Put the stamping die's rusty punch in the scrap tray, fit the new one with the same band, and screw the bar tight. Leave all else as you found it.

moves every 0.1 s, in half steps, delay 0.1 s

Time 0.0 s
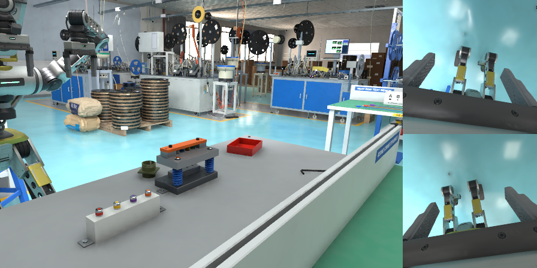C513 R350514499500600500451500413110e285472470 L383517556500600500451500413110e378476627

hold
B504500502
B513500506
B526500513
B540501519
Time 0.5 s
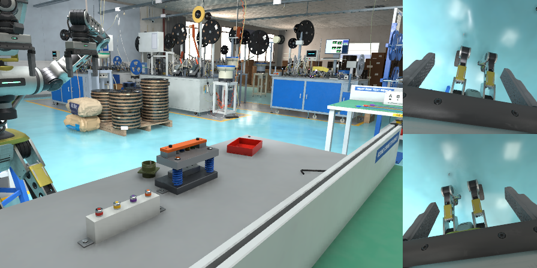C513 R352514498500600500452500412110e287472469 L385517556500600500452500412110e380476627

B551501524
B558501527
B562502530
R502500501 B564502531
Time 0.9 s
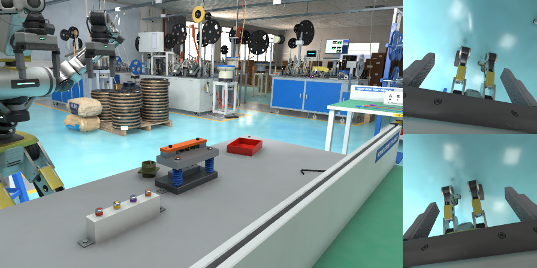C513 R375514493500600500458500409110e312472460 L404517554500600500458500409110e394476624

B562502530
B557501527
B550501524
B541501520
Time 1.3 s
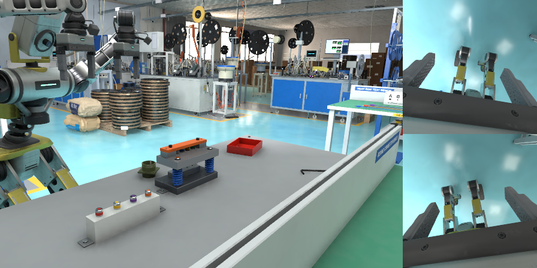C513 R409514490500600500467500406110e346472451 L432517552500600500467500406110e413476621

B529501514
R496500500 B515500507
B507500500
R496498500 B511500493
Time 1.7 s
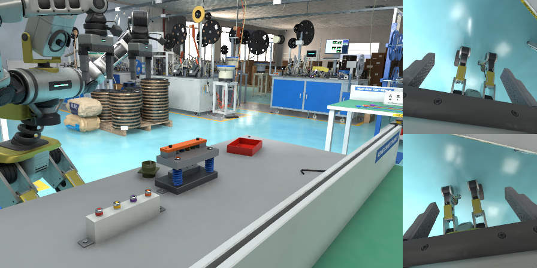C513 R421515489500600500470500405110e363472448 L442517553500600500470500405110e423476621

B524500484
B538499476
B550498470
B558498466
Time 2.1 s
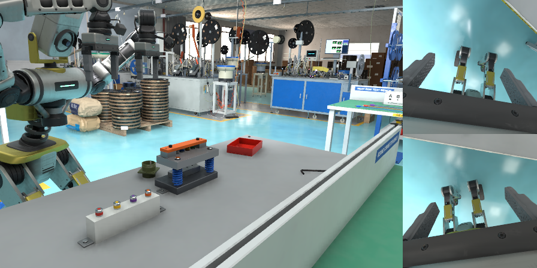C513 R428514481500600500465500406110e367472444 L453517544500600500465500406110e434476615

R501500498 B563498462
B564498461
L499500497 B563498461
B559498464
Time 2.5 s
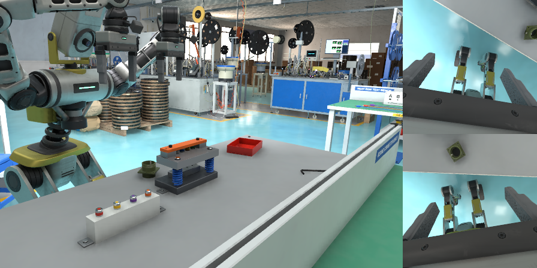C513 R445514462500600500455500411110e380472432 L476517522500600500455500411110e464476595

B552498468
B542499474
B531499481
L498498503 B518500489
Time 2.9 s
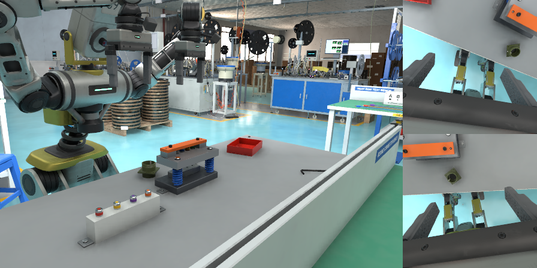C513 R456515447500600500448500415110e389472421 L492517504500600500448500415110e489476575

R499500502
hold
hold
hold
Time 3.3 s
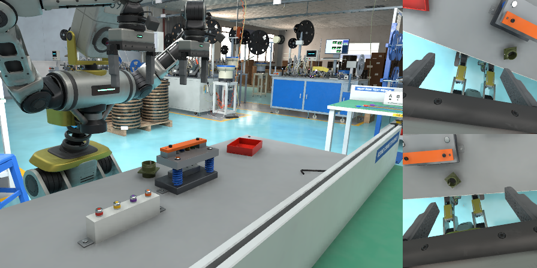C513 R458514444500600500446500416110e391472419 L495517500500600500446500416110e494476571

hold
hold
hold
B502500494
B508500480
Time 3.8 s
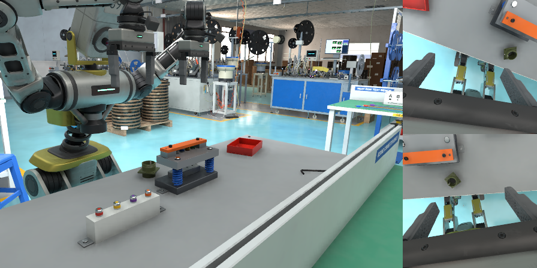C513 R458514444500600500446500416110e391472419 L495517500500600500446500416110e494476571

B515500464
R500502496 B521499449
L500502496 B525498439
B528498432
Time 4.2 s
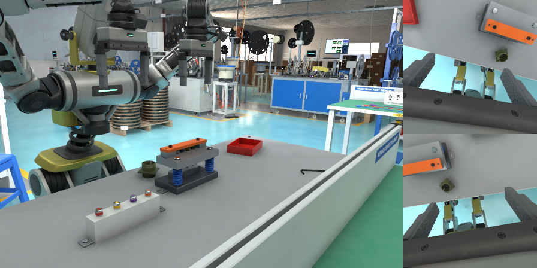C513 R453514433500600500436500423110e386472417 L497517485500600500437500423110e502476558

L499500497 B528498429
R500500500 B527498431
B525499438
B521499448
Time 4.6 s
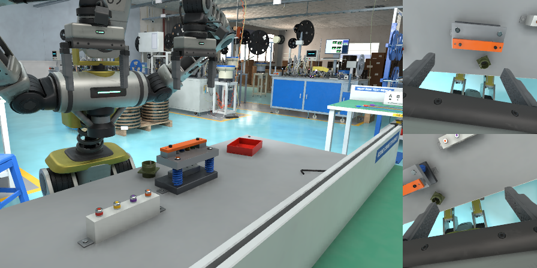C513 R443515416500600500422500437110e373472414 L495517457500600500422500437110e516476528

B516499461
B509500477
R501500503 L501498503
hold
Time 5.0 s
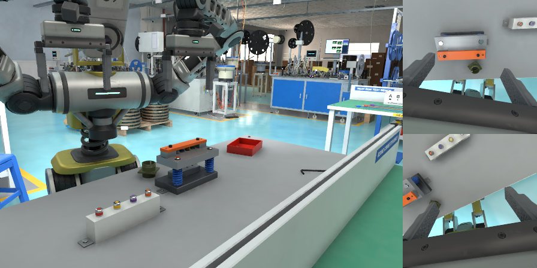C513 R436515409500600500416500445110e365472414 L493517444500600500416500445110e522476509

L501500503
R501500498
L500500500
hold
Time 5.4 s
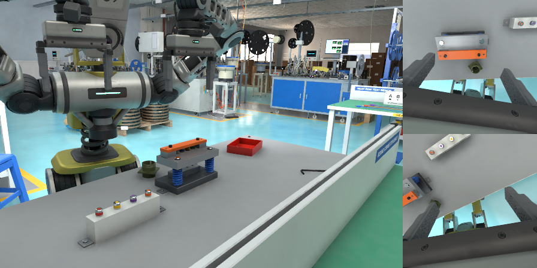C513 R437515409500600500416500445110e366472414 L493517445500600500416500445110e522476510

hold
L500500500
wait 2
R508502502502516497460 L514508499500496500500
R519506507507538492460 L534516497500492500500
R535512511513568489460 L563530495500484500500
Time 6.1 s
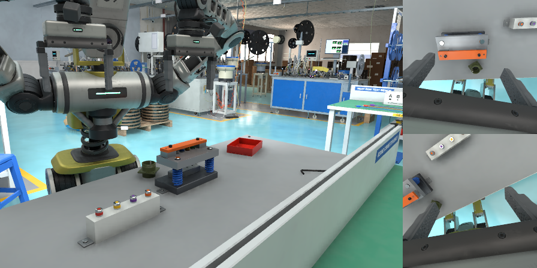C513 R437515409501600500414501449103e366472414 L494517445500600500417500444110e522476510

R547516514520590486460e508490510 L585540494500478500500
R553516517526604487467e509486512 L598548495500476500500
R554516518530610488500e509488512 L603548498500476500500
R555516516536610491500e510490511 L604548505500474500500
